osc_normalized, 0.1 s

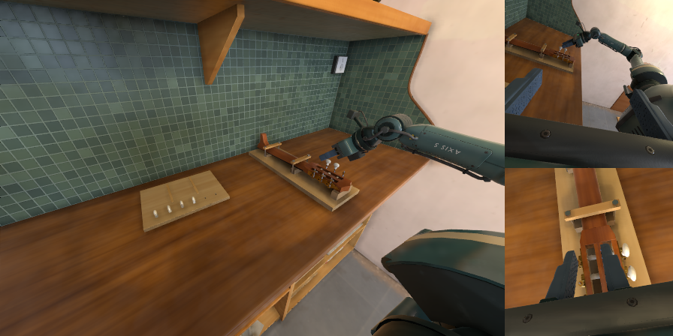R 472 -511 149, 71 10 -69, 15 -99 2, 30. L 347 164 382, 2 -99 -13, -98 -5 19, 110. Base. Head -26 32. Camera 110 -39 429, 76 -37 -53, -44 -90 0

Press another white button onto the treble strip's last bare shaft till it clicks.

[0.037, 0.143, -0.021, 0.000, 0.000, 0.000, 0.46, 0.000, 0.000, 0.000, 0.000, 0.000, 0.000, -1.00, 0.000, 0.000, 0.000, 0.000, 0.000]
